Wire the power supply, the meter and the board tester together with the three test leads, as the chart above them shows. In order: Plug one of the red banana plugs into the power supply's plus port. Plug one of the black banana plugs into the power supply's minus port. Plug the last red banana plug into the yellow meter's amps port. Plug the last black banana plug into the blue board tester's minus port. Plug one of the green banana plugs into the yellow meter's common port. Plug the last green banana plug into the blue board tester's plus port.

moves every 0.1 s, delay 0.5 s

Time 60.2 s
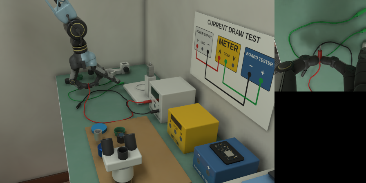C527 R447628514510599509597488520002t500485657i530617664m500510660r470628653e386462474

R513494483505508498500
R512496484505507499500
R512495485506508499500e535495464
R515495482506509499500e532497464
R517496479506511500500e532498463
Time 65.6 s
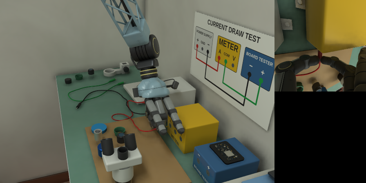C527 R517630433514590458527456414002t500485657i530616664m500510660r470628653e452475420

R515500504i500507494e503507502
R516499504i500508493
R517498504i500508493
hold
hold
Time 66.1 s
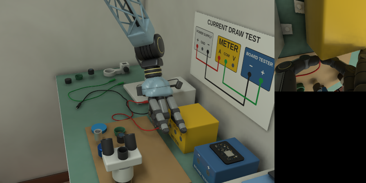C527 R519630434512590458525456414002t500485657i530616664m500510660r470628653e454478419

hold
hold
R516498501
R516497500
R516496501
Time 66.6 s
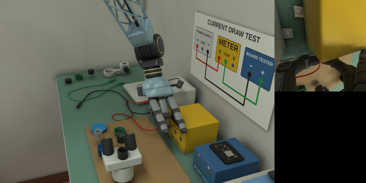C527 R521630434514590459521457412002t500485657i530617664m500511660r470628654e454478420

R515496503
R515496504
R514497505
R514499506
R514500506
R515501505
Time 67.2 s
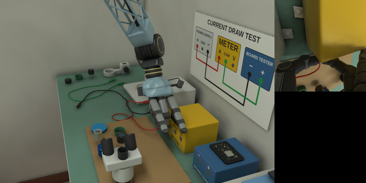C527 R521630434514590459520457412002t500485657i530617664m500511660r470628654e454477420

R515502504
R515502502
R515503501
R516502500
R516502500
R516500499
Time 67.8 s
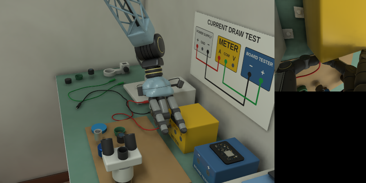C527 R521630435514591460520458412002t500485657i530618663m500511660r470628654e454478420

R516499499
R516498500
R516497501
R515498502
R515500503
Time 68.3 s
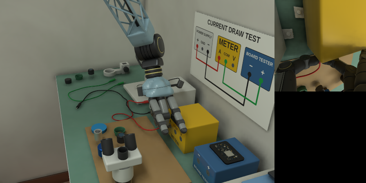C527 R521630435514591460520458412002t500485657i530618663m500511660r470628654e454478420

hold
hold
R516499502
R517499502
R518499503
hold
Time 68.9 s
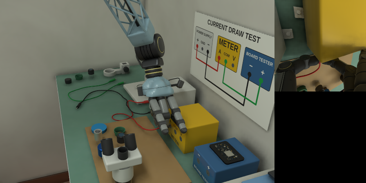C527 R521630434514590460520458412002t500485658i530617664m500511660r470628654e454478420

hold
R519499503
R520499504
hold
R521499504
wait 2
R519499503
R516499503
R513499501
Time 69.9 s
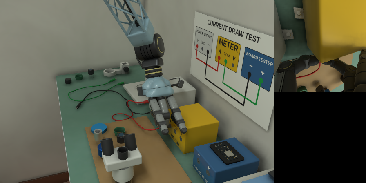C527 R521630435515590460519458411002t500485658i530617664m500511660r470628654e454478420

R509499500
R506499499
R502499498
R501499498
R500499497
hold
Ri500502498
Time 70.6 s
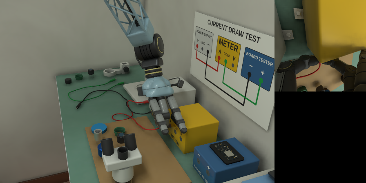C527 R521630435515590460519458411002t500485658i530617664m500511660r470628654e453477420

R503499499i500501499
hold
R503500500
Ri500504497
Ri500505495
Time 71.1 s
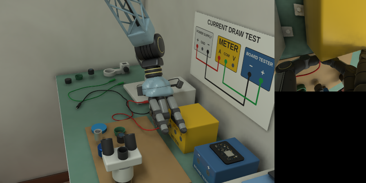C527 R520630434513590459523457413002t500485658i530617663m500511660r470628654e454477419

hold
R503500500
R500500499
R497500498500496500500
R493502497501497496500i500503497
R491504496502498491500i500505496e485486516
R490505497504498487500i500505496e478484526
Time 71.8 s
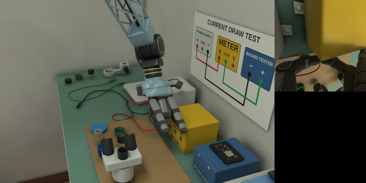C527 R520630434512590458524456413002t500485658i530617664m500511661r470628654e454477419

R490505498505499485500i500505496
R491504498505499485500i500502499
R493504498504500486500e474496539
R494504498503500488500e478501535
R495504498503500490500e481503531
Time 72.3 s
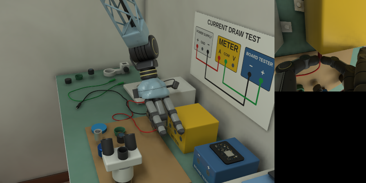C527 R518631433517590459523456413002t500485658i530615665m500511661r470628654e451474422

R495503499503500493500e485504524
R497501500501500496500e491502513
hold
hold
hold
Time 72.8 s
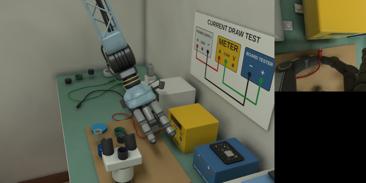C527 R514633431542585467513459410002t500485658i530619662m500511661r470628654e438470440

R501499501499500502500
R502498501498500505500
R504497500497500509500
R505496500497500512500
R506495501496501514500
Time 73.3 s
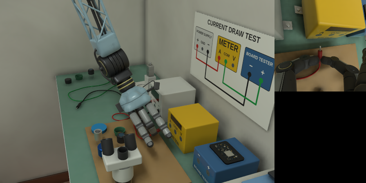C527 R513634431547582469510460409002t500485658i530619661m500511661r470628654e434471446

R506494502495501516500
R506494503495500517500
R507495502496500516500
R507496502497501512500
R506497502498501507500
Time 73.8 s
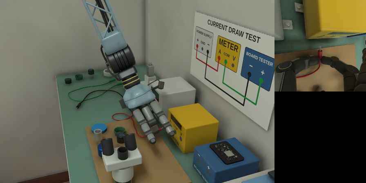C527 R514633432540585466514458410002t500485658i530619661m500511661r470628654e441470435

R506499502499500503500
R507499502
R508500502
R509500502i500494505
R510500503i500493506
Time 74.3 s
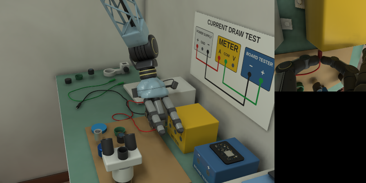C527 R517630432516590459525456414002t500485658i530619661m500511661r470628654e453475419

R510500502
R510500502
Ri500490507
Ri500490507
hold
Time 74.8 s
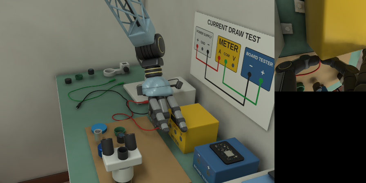C527 R520630434511590457525456414002t500485658i530619661m500511661r470628654e455478418

hold
R506500501
R504500500
R503500500
R501500500
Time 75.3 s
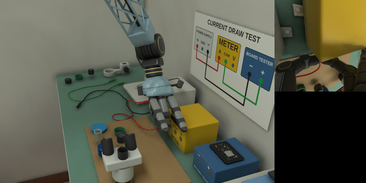C527 R521630434513590457522456413002t500485658i530618663m500510661r470628654e454478419

hold
hold
hold
R503501500t500510494i500499501m500483490
R504501501t500499500i500500501m500499500
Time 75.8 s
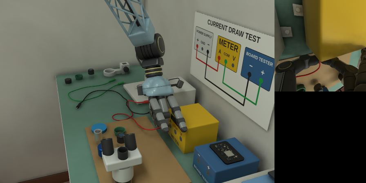C527 R520630434513590457522456413002t500485658i530617663m500510661r470628654e454478419

Rm500501500
Ri500499501
Rt500499500i500498501
Ri500498501m500501500
Rt500495500i500499500m500505500
Rt500490500i500503497m500509499r500499501
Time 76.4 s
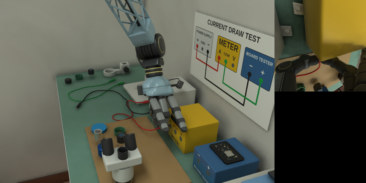C527 R520630434512590457523456413003t500484658i530618663m500510661r470628654e454478419

Rt500490499i500505496m500509499r500498502
Rt500495499
Rt500500499i500503497r500498502
Rt500502500i500503497m500501500
Ri500503497
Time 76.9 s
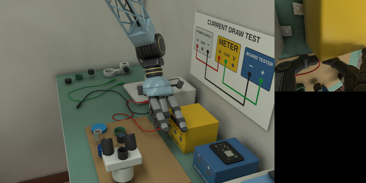C527 R520630434512590457523456413007t500482658i530618662m500513661r470628654e454478419

Ri500501499
R500501499i500499501
R498503498499500500500t500501500e498501506
R497504497498500499500
R496504497498499499500
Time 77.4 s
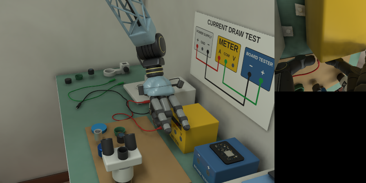C527 R521630434513590458526456414023t500475657i530624657m500521660r470626656e455478418

R497503498
Ri500499501
hold
hold
Rt500502500m500498500
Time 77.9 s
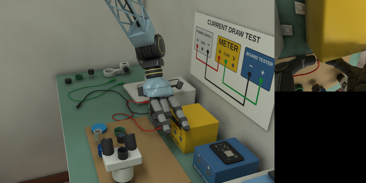C527 R520630433513590458527456414022t500476658i530625656m500521660r470625657e454478419

Rt500505500m500495500
hold
Rt500504500m500495500
Rt500498500m500495500
Rm500495500
Rm500495500
Rm500495500
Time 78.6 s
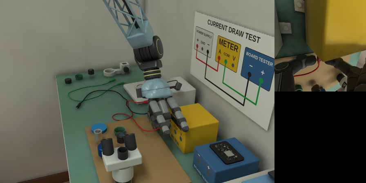C527 R520631433514589457527455415018t500478658i530625656m500520660r470625657e454478420

Rm500495500
Rt500503500m500498499
Rt500510496i500495505m500488492r500497503
Rt500517491i500493506m500478484r500493506
Rt500520488m500473479r500491508
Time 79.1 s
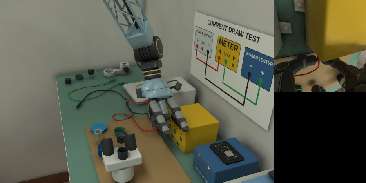C527 R520631433514589457527455415011t500479658i530625656m500513660r470625657e454478420

Rt500520488i500493506m500471478r500492507
Ri500492506r500492506
Rt500520488m500470477r500492506
Rr500494504
R500501501i500505495r500507494
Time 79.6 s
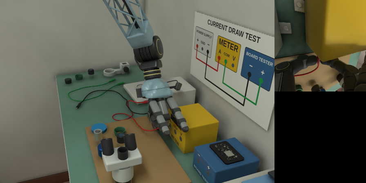C527 R520631433514589457527455415005t500481657i530624657m500509659r470623659e454478420

Ri500506494r500507494
Ri500505495r500508495
Ri500501500r500508494
hold
Rr500511491
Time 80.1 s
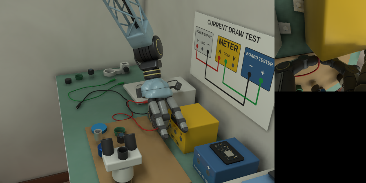C527 R520631432514589457526454415004t500482657i530622659m500509659r470610669e454478420

Rr500510491
hold
hold
hold
R502500501
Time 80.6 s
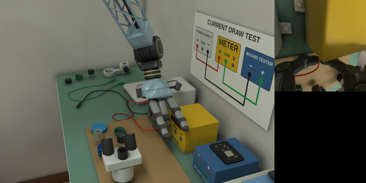C527 R520631433514589457527455415004t500482657i530627654m500509659r470615665e454478420

R505499502
R508499503
R511499504
R512498504
R512498504
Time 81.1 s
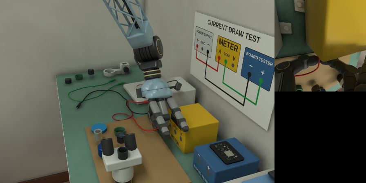C527 R520631433514589457527455415004t500482657i530626655m500509659r470622660e454478420

R511498504
hold
hold
R508499503
R506499503
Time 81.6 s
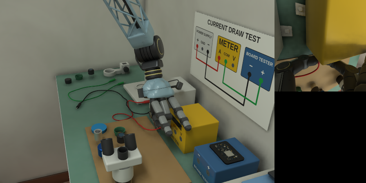C527 R522631433516589458528455415004t500482657i530627655m500509659r470621660e454479420

R504499502
R501499501
R500499500
R499499500
R499499500
hold
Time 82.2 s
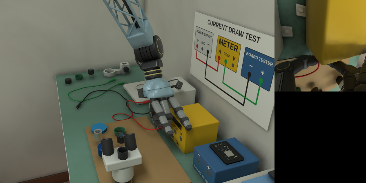C527 R522631433517589458528455415004t500482657i530627655m500509659r470621660e454478420

hold
Rt500510495m500483490r500503497
R500499501t500501500m500499500r500501500
Rt500499500m500499500
R501500500m500500499r500501499
R501500500t500499499r500500501
Rt500499499m500500499r500498502
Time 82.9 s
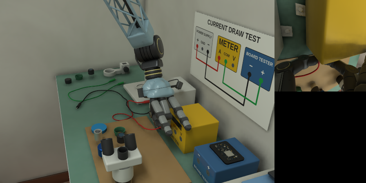C527 R521631433516589458528455415004t500482657i530626655m500509659r470621660e454478420

Rt500495499m500504499r500499500
Rt500492500i500499501m500511499r500503497
Rm500512499r500505496
Rt500498501i500499501m500507501r500505496
Rt500501501i500499501m500502501r500505496
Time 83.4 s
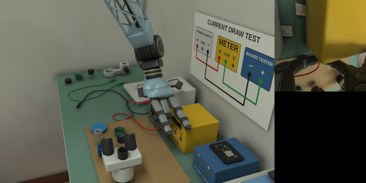C527 R521631433515589458528455415008t500480658i530626655m500512660r470622659e454478420

R500498501t500503501m500499501r500503497
R498495502t500503500
R495492504501500501500
R490490507504498500500
R485488510507496499500
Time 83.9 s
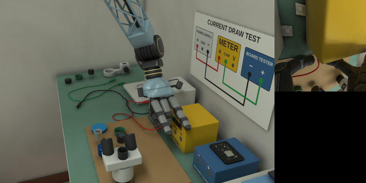C527 R521631433515589458528455415025t500473657i530626656m500521659r470620661e454478420

R480486513510493498500
R475486515513490497500
R471486516516488496500e476462490
R468488519517486495500e473463496
R467490520517486495500e471468505
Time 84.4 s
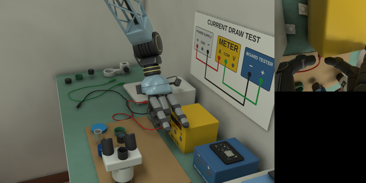C527 R520629435515590459528456415022t500476658i530625657m500521660r470624657e452475419

R475494515512490496500e478479508
R485497508507494498500
R491500506504496499500
R492500505503496499500e492496509
R492499506503496498500e490496512
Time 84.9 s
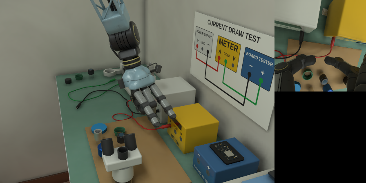C527 R506621444527595486543475413021t500476658i530625657m500521660r470625657e442457415

R493498506503497498500
R491500504503497499500
R489501504502497500500e501498494
R490500504503496499500e512498473
R486498509504494498500e517499463
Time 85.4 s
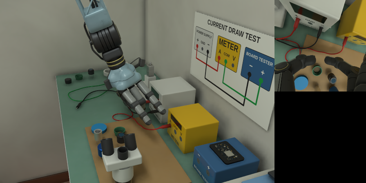C527 R498620450532595502552484416021t500476658i530625657m500521660r470625657e433450420

R480497515505491497500e517500463
R476498517505490497500e515502468
R471499521503489498500e511503478
R464500526501486499500e505502491
R459500530499484500500e497500507
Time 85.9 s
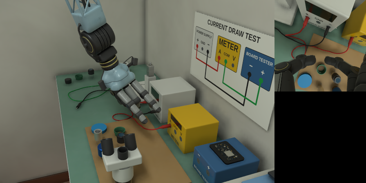C527 R493620453534594509558487419021t500476658i530625657m500521660r470625657e432449420

R458500531496484502500e490498519
R464500526494487503500e485496526
R473501520493491504500e483496528
R479502515494493504500e481496528
R482501514495493504500e481496528
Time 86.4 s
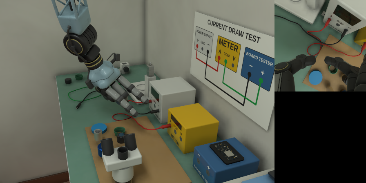C527 R479619463535591521572488431021t500476658i530625657m500521660r470625657e437449408

R482501514495493503500e484497524
R483501513494494503500e492501515
R484503511494494504500e504506503
R484503511494494504500e513509495
R484503511495494504500
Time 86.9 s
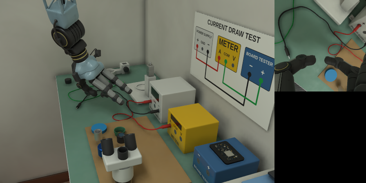C527 R463619475527594519584487448021t500476658i530625657m500521660r470625657e430447420

R484503513495494504500
R479506516493492506500
R475509519491491507500
R476510518492491507500
R480508515494492506500
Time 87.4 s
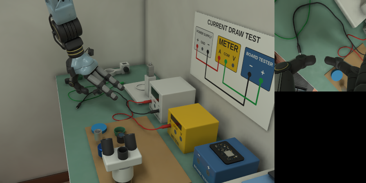C527 R453620482518598512591488461021t500476658i530625657m500521660r470625657e428448425

R487506509496495504500
R494506505498498502500
R498504502
hold
hold
